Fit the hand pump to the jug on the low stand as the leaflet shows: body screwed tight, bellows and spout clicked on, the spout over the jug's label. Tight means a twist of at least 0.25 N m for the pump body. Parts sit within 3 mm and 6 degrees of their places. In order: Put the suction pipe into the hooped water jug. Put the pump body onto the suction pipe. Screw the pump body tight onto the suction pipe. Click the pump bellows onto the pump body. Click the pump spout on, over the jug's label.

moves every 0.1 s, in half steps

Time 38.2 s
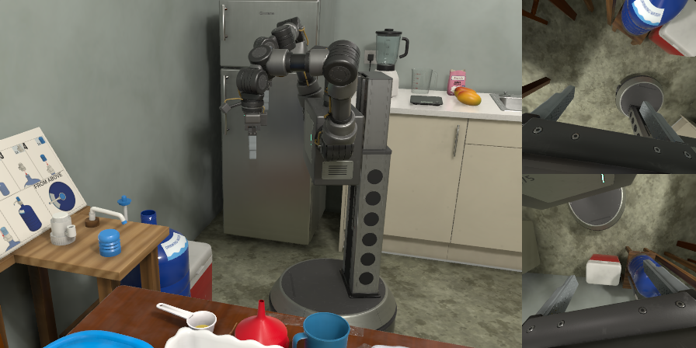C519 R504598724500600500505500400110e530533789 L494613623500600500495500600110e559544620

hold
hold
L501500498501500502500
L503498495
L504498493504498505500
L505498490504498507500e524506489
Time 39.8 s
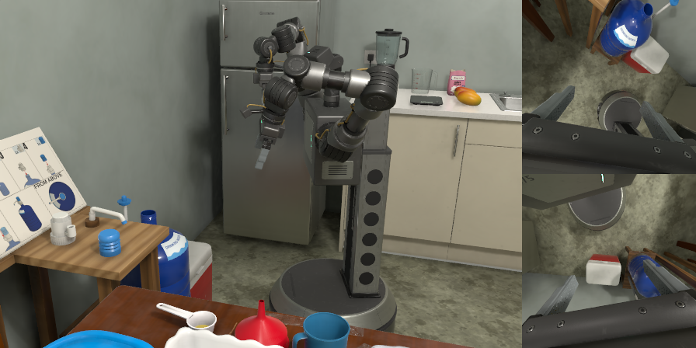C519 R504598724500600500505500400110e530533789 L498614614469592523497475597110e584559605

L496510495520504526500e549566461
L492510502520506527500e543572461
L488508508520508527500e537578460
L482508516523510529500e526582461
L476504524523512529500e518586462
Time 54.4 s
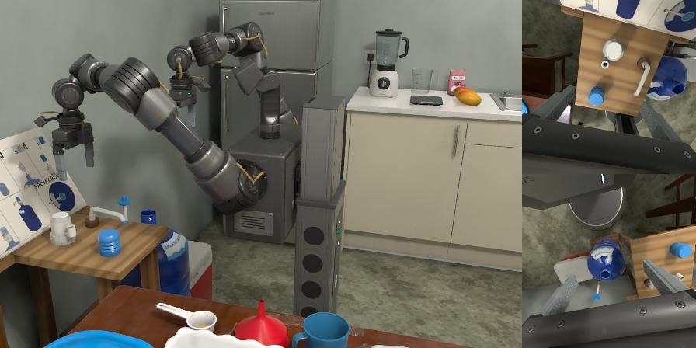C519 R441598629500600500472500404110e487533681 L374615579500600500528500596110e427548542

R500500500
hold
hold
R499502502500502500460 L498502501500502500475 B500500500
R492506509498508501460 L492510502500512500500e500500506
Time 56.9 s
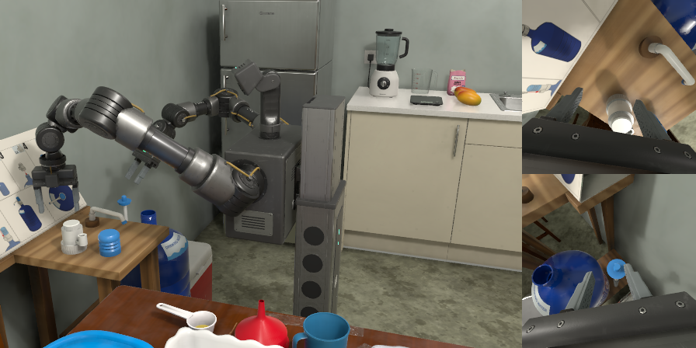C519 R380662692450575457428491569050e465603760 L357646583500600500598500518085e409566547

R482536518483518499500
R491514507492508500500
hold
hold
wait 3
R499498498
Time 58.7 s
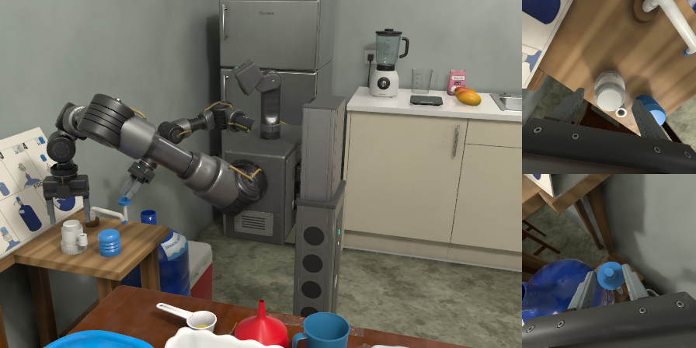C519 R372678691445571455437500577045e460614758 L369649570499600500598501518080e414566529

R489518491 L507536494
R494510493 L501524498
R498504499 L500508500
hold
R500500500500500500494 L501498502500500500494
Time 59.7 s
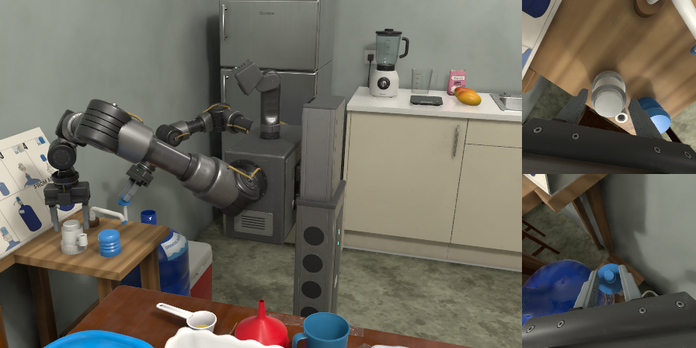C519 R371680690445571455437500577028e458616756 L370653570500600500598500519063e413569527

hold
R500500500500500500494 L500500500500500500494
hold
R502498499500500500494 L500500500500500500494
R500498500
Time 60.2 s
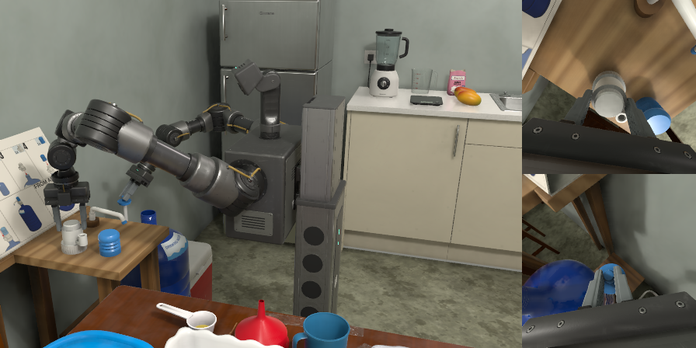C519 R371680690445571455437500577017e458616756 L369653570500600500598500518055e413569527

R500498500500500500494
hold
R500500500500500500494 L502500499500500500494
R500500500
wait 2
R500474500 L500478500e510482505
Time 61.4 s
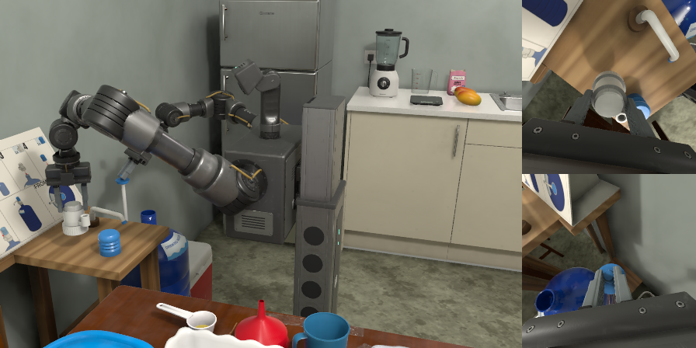C519 R370655690445571455437500577016e460603756 L371640574500600500596500528055e417562531

R500382500 L515476537500468500500
R500380500 L516478541500466500500
R500380500 L516480543500466500500
R500382500 L516482541500466500500
R500384500 L514484535500470500500e503488524
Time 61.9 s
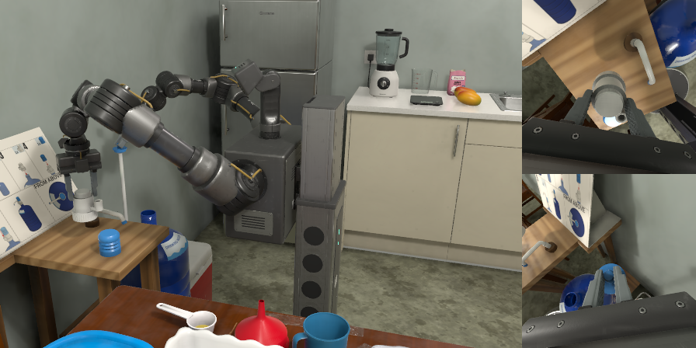C519 R371625690446571455437500577016e463586752 L375635584500600500583500556055e416559537

R499384498 L510488528500478500500e509484523
R500384500 L506492515500488500500e508488514
R500382500 Le504494505
R499380498
R503382495
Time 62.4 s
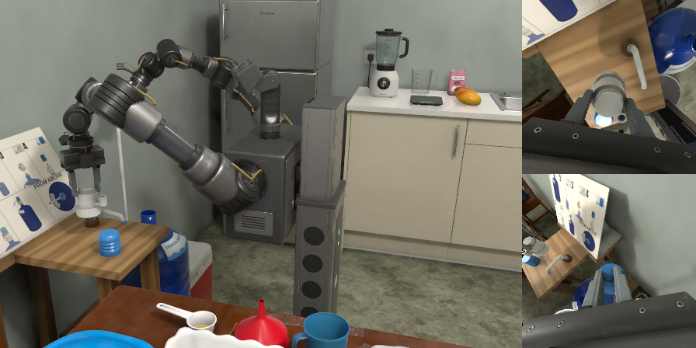C519 R371598690446571455436501577016e465569742 L376633587500600500579500562055e418557540

R511388487 L500500500
R522390475
R531394464
R537398456
R542402451
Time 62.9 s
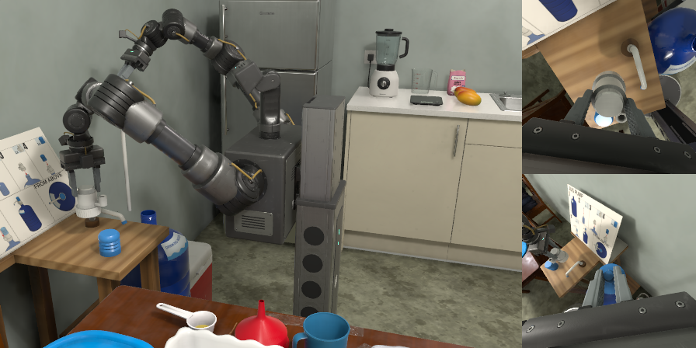C519 R378567682446571455437500577016e469553726 L376633587500600500579500562055e417557540

R547410445
R557430436
R567452427
R573474419
R573492419
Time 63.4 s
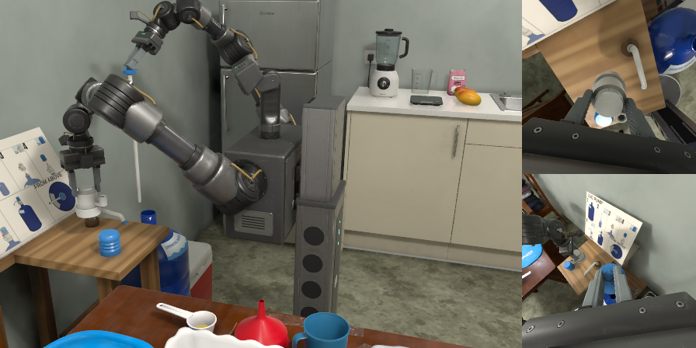C519 R391554666445571455437500578016e477543717 L376633587500600500579500562055e417557540

R560500433500500500500
R543500454
R521500477
hold
hold
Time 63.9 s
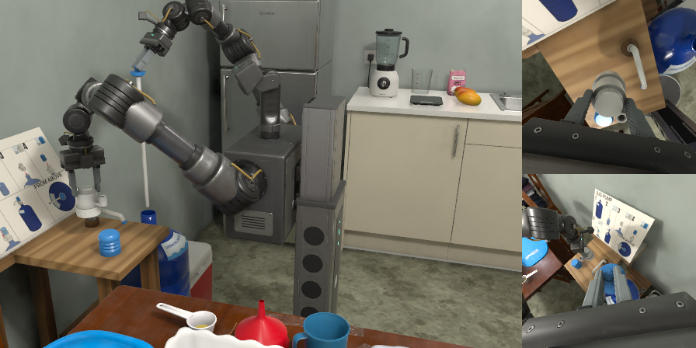C519 R401554656445571456437500578016e480542718 L376633587500600500579500562055e418557540

R500500500
hold
R502506499
R500522500e499508519
R500548500
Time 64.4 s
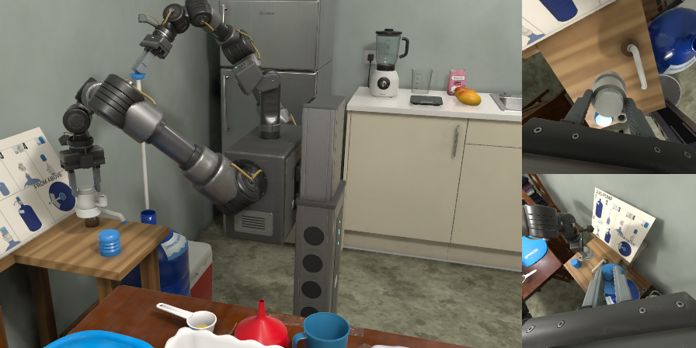C519 R401557655445571456437500578016e479543719 L376633587500600500579500562055e417557540

R501578502
R501598502
R501606502
R501610502
R502610499
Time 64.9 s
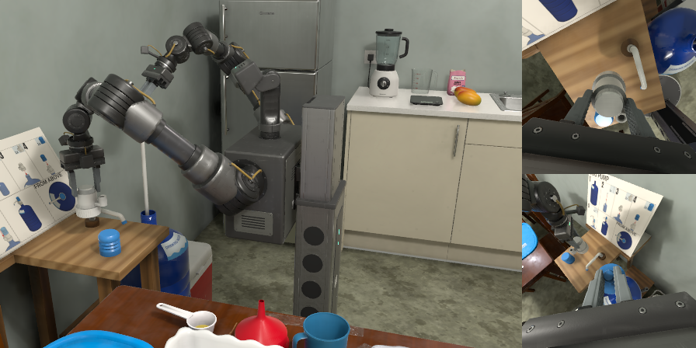C519 R401580656445571456437500578016e473555733 L376633587500600500579500562055e417557540

R502612499
R500612500e476550532
R500612500
R502610501
R502612501
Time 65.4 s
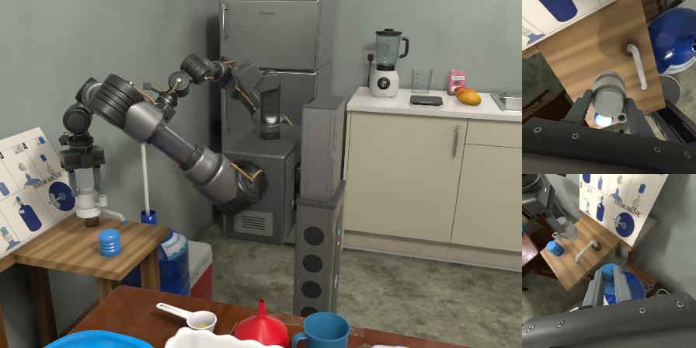C519 R401612655445571455437500578016e465569741 L376633587500600500579500562055e418557540

R501612502
R500612500
R502610499e468558511
R502612499e469560509
R500610500e469568509
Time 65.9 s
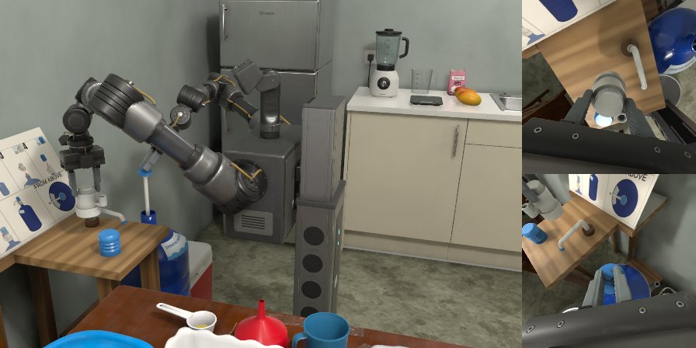C519 R401641655445571455437500578016e457584745 L376633587500600500579500562055e417557540

R500612500e469578507
R500610500e473580506
R502606501
R502596501
R502578501
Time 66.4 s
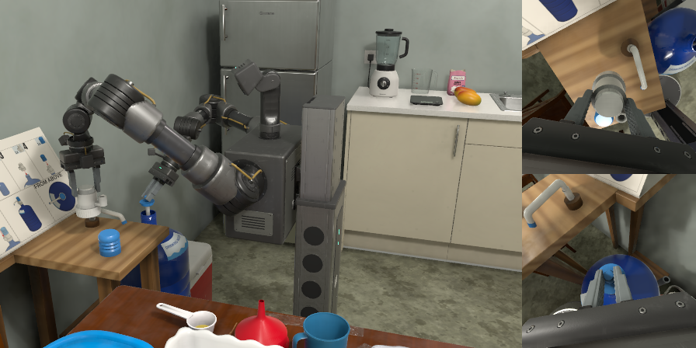C519 R401668655445571455437500578016e450605746 L376633587500600500579500562055e418557540

R500554500
R500532500
R502526499
R500520500
R500510500
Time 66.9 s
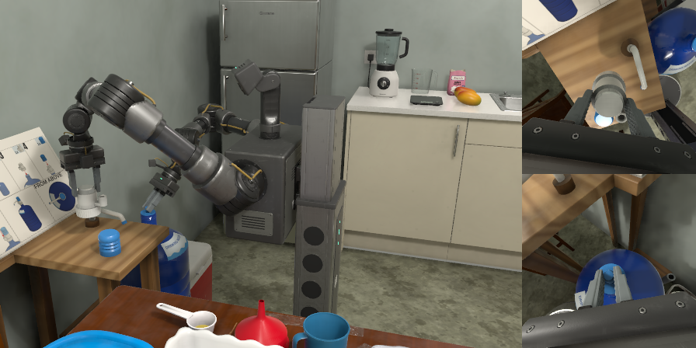C519 R401676655445571456437500578016e449614747 L376633587500600500579500562055e418557540

hold
hold
R500500500500500500524
hold
hold
hold
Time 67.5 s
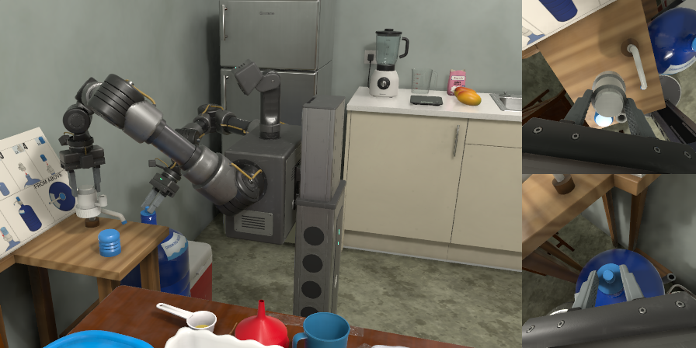C519 R401676656445571455437500578041e449614747 L376633587500600500579500562055e418557540

hold
hold
R502496501 L501498504
R513480511 L508498521
R524462524 L516498543500498500500
R531448549e548452543 L529498573
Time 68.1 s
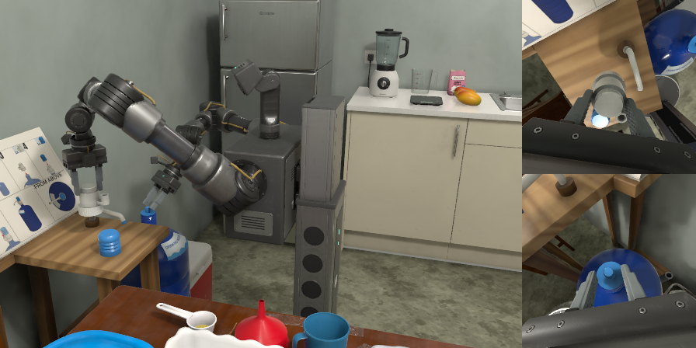C519 R402673657445571456437500578040e451611749 L377633590500600500579500562055e417557542

R533446574 L535500592500496500500
R529454594 L538500604
R521466604 L539500607502496499500e496496574
R516472606 L540504605502496499500e499496577
R516472606 L540510603
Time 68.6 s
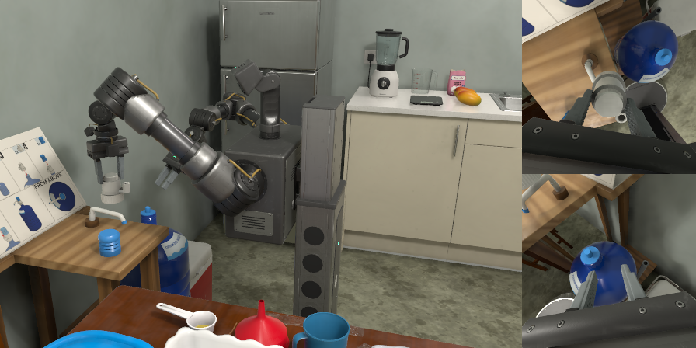C519 R409661681445571456437500578040e475606767 L387634617500600500576500565055e415556560

R518472605 L539518601500496500500
R518472605 L537528600
R515474604e594500531 L536536598500496500500
R514476594 L536542596502496499500
R512482570 L535548592502496499500e501530583
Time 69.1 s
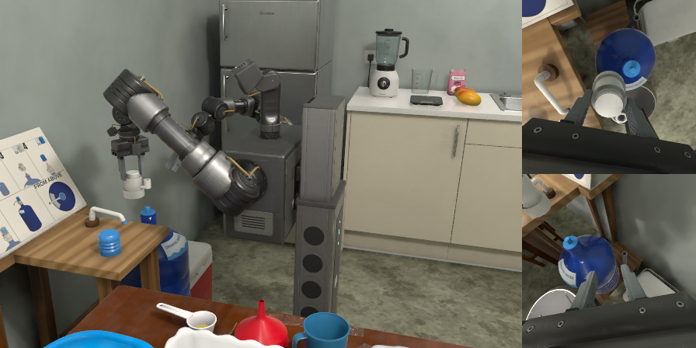C519 R414654707445570455437500578040e500608777 L397641642500600499574500567055e414561582

R506488544 L531554587
R502494522 L522568562500498500500
L513578538
L506568515
L503548503
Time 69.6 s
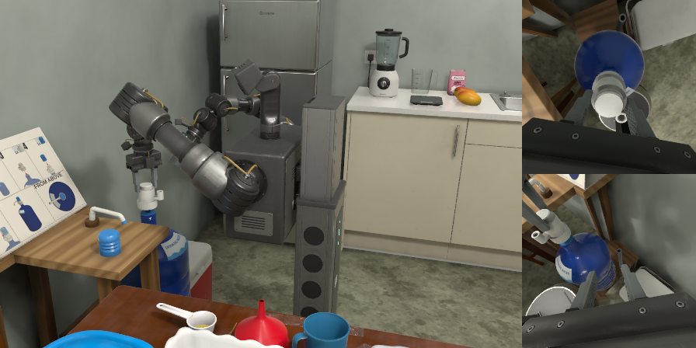C519 R415653714445571455437500578040e505608778 L402658657501600499573500568055e411572597

L502532499
L500528500
L499526498
L499524498e494508502
L499514498
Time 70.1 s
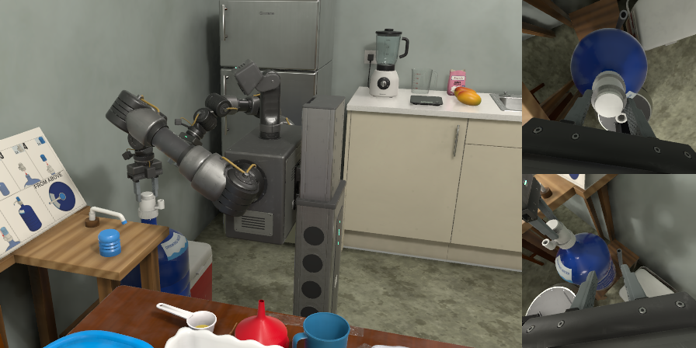C519 R415653713445571456437500578040e505608778 L402666657501600500573500568055e409576597

L500506500
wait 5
R498500501
hold
hold
hold
L500506500500534500500
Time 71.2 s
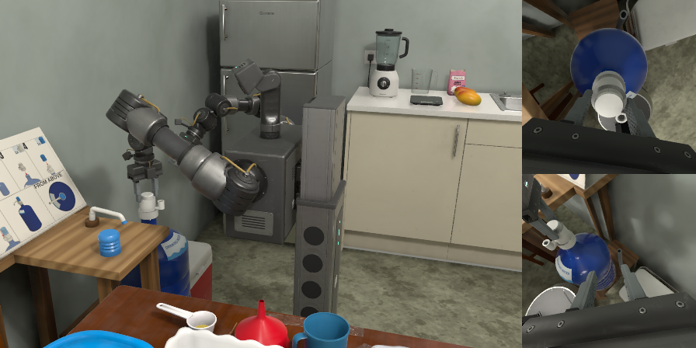C519 R415653713445571456437500578040e504608778 L402666657500600500573500568055e409576597

L500506500500568500500
L500506500500596500500e514482504
L500506500500610500500
L500506500500618500500
L500506500500618500500e521478509
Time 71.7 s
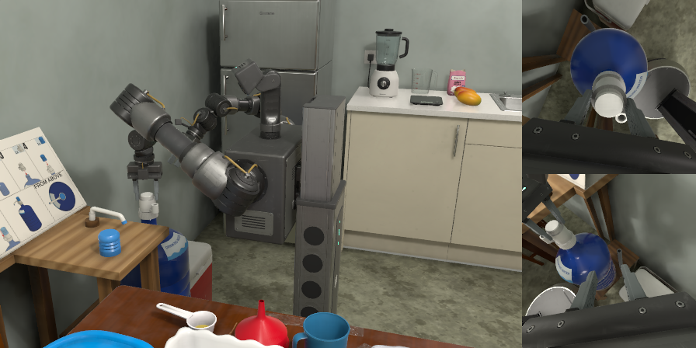C519 R415653713445571456437500578040e504608778 L402666657500600500600500494055e412572599

L500506500500618500500
L500506500500620500500
L500504500500620500500
L500504500500620500500
L500504500500620500500e505496505
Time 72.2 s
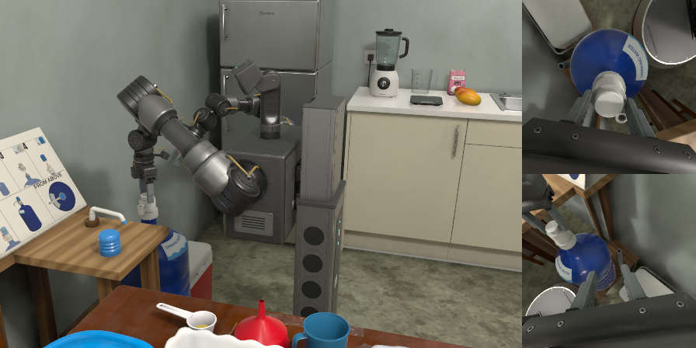C519 R415653713445571456437500578040e504608778 L402666657500600500546500411055e417567600

L500504500500618500500
L500504500500618500500e496504501
L500504500500618500500
L500504500500618500500e498504501
L500504500500620500500e496506501
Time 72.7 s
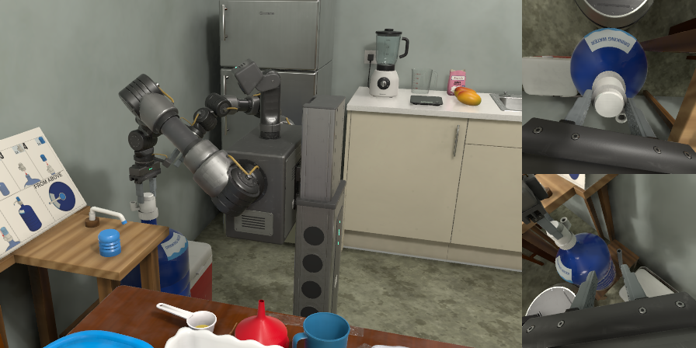C519 R415653713445571456437500578040e504608778 L402667657500600500446500416055e418566601

L500504500500618500500
L500504500500618500500e499502502
L500504500500618500500e494508500
L500502500500618500500e496506501
L500502500500618500500e498504501
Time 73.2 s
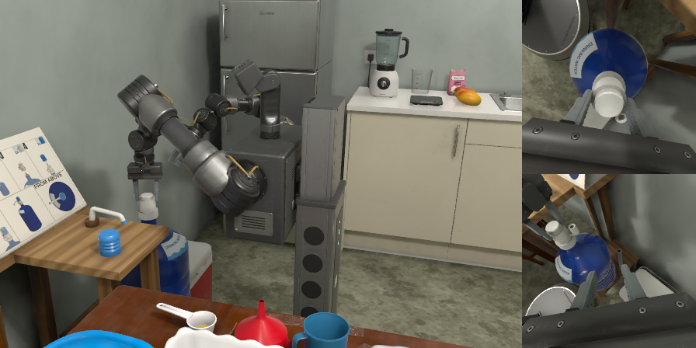C519 R415653713445571456437500578040e504608778 L402667657500600500400500504055e417567600

L500502500500618500500e501500502
L500502500500618500500e499502502
L500502500500618500500e499502502
L500502500500616500500e501500504
L500502500500616500500
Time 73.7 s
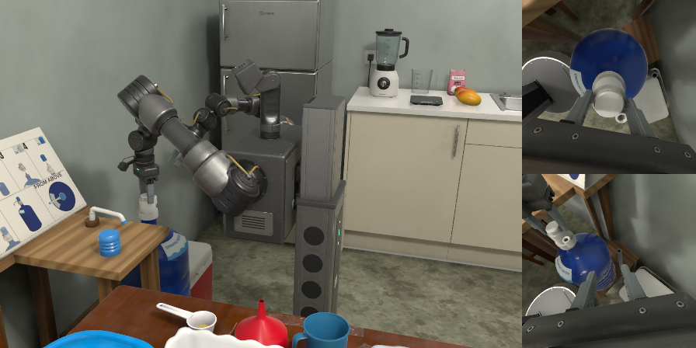C519 R415653713445571456437500578040e504608778 L402667657500600500452500588055e417566600

L500502500500604500500
L500502500500586500512
L500502500500552500500
L500502500500522500500
hold
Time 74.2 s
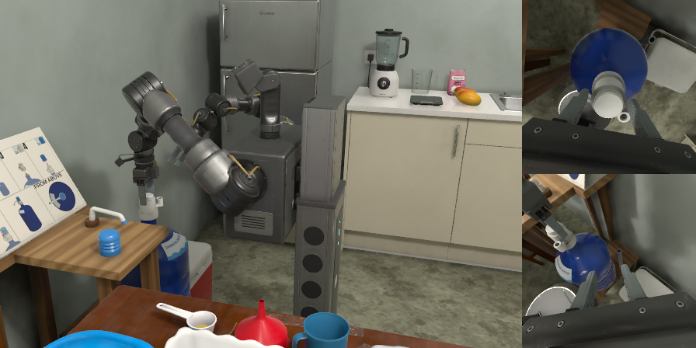C519 R415653713445571456437500578040e504608778 L402667657500600500513500599067e420564602

L500498500500492500500
L500498500500454500500
L500500500500412500500
L500500500500388500500
L500500500500384500500
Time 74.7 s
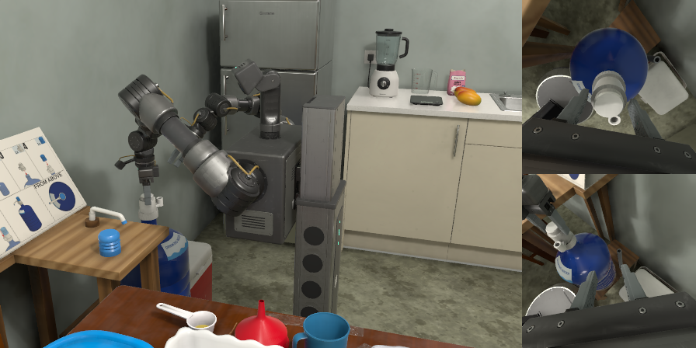C519 R415653713445571456437500578040e504608778 L402667657500600500463500593067e417567601

L500500500500382500500
L502500499500384500500
L499500498498384501500
L500500500498384501500
L500500500500382500500e484520496
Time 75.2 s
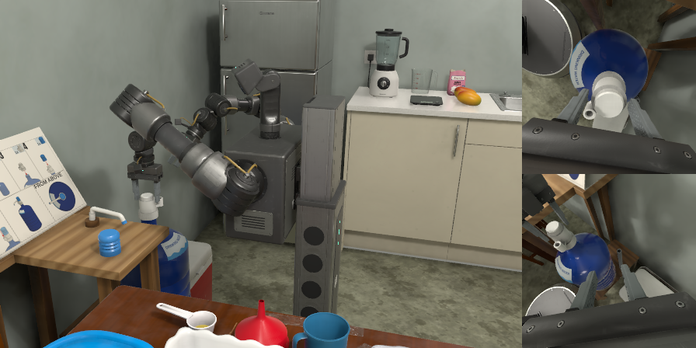C519 R415653713445571456437500578040e504608778 L402667657500600500401500514067e411573599

L500500500500384500500
L500500500500384500500
L502500499500382500500
L500500500501382502500
R500500500 L500500500500382500500e491518498
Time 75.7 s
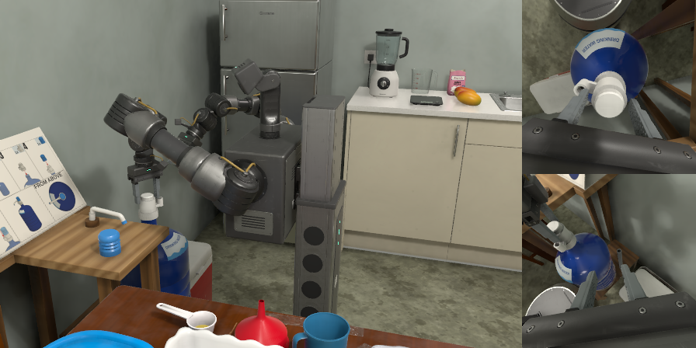C519 R415653713445571456437500578040e504608778 L402667657500600500437500422067e407579597

L500500500500384500500e501502502
L502500499498384501500
L502500499498384501500e501498502
L500502500500392500500
L499500498500432500500
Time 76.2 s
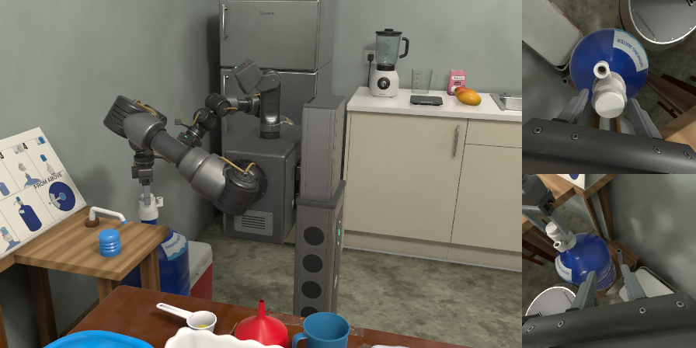C519 R415653714445571456437500578040e504608778 L402667657500600500533500406067e406580597

L499500498500472500500
hold
L500498500500500500494
hold
L500500500500502500494
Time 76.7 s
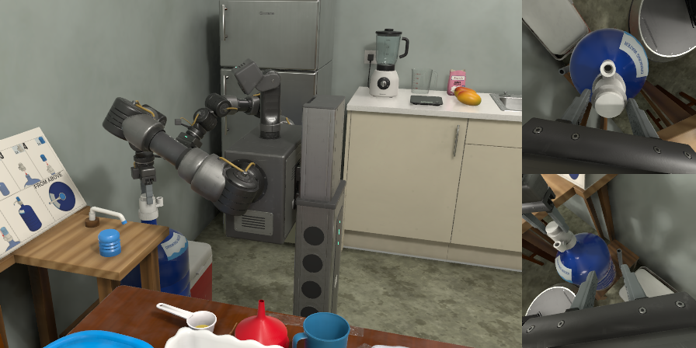C519 R415653713445571456437500578040e504608778 L402667657500600500545500411061e406581597

L500500500500502500494
L500500500500500500500
L500500500500500500494
hold
L500500500500500500494
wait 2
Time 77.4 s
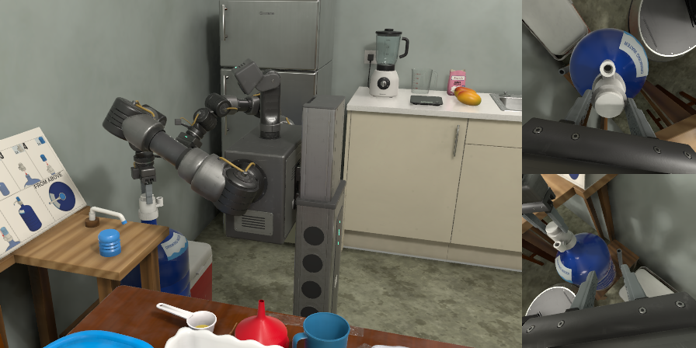C519 R415653713445571456437500578040e504608778 L402667657500600500544500410055e406581597

L500500500500546500500
L500500500500590500500e513478502
L500500500500612500500
L500500500500616500500
L500500500500618500500
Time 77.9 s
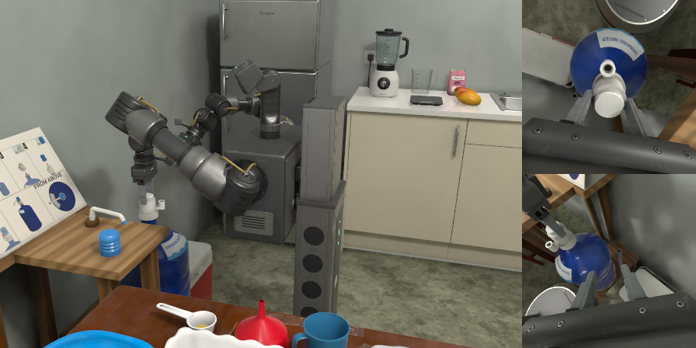C519 R415653713445571456437500578040e504608778 L402667657500600500475500403055e408577598

L500500500500618500500e521472507
L500500500500618500500
L500500500500618500500
L500500500500616500500
L500500500500616500500
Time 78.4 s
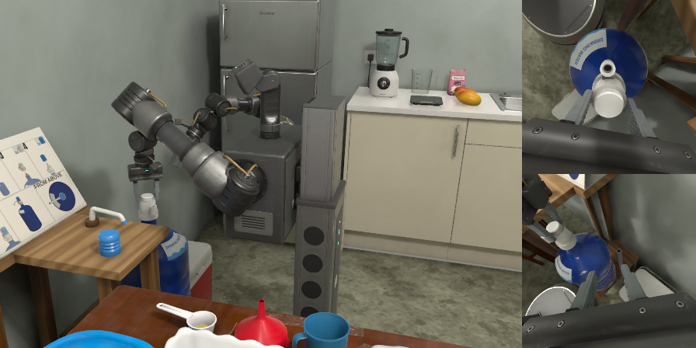C519 R415653713445571456437500578040e504608778 L402667657500600500404500473055e413571599

L500502500500616500500e524476510
L500502500499616498500
L500502500499616498500e512490505
L500502500499618498500e501500502
L500502500499618498500e500500500
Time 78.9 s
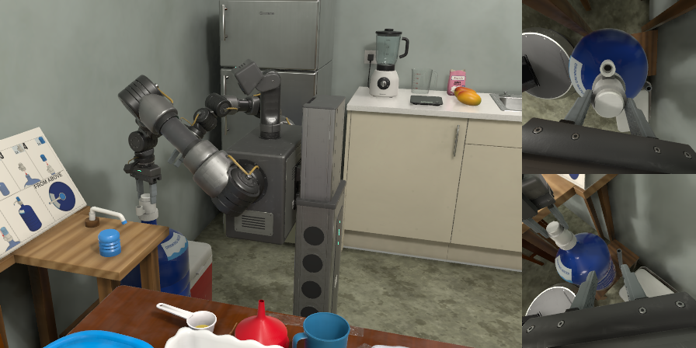C519 R415653713445571456437500578040e504608778 L402668657499600500428499569055e417567601

L500500500499616498500e498504501
L500502500500616500500
L500502500500608500512
L500500500498570501500
L500500500498530501500
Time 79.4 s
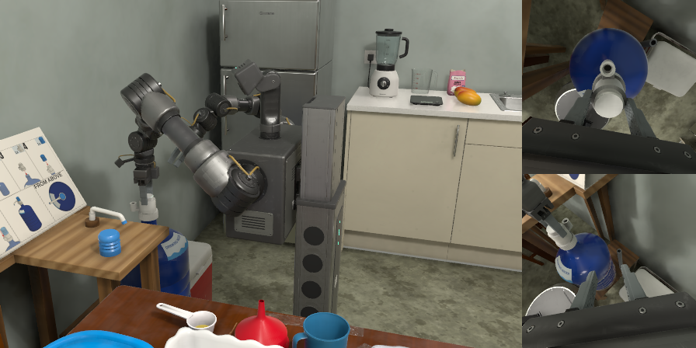C519 R415653713445571456437500578040e504608778 L402668657500600500510500599055e419565602

hold
L500500500500492500500
L502500499500454500500
L500500500500412500500
L500500500500390500500
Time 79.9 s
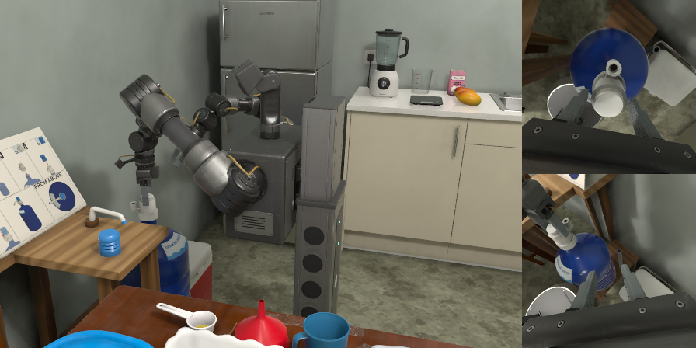C519 R415653713445571456437500578040e504608778 L402668657500600500482500598067e417567601

L498500501500384500500
L499500498500384500500
L499500498500382500500
L500500500501382502500
L502500499500384500500
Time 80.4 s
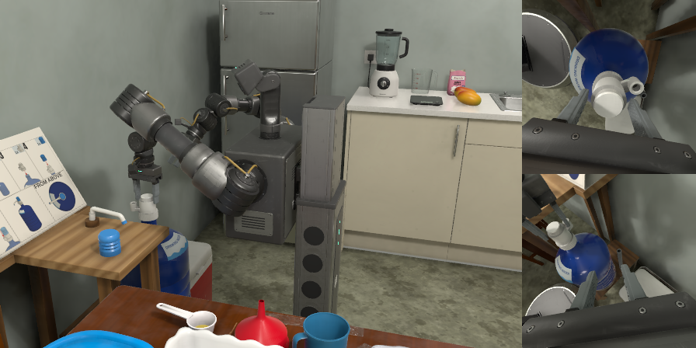C519 R415653713445571456437500578040e504608778 L402668657500600500406500534067e411573598

L500500500500384500500
L500500500500384500500
L500500500498384501500
L500500500498384501500
L500500500500382500500e489518497
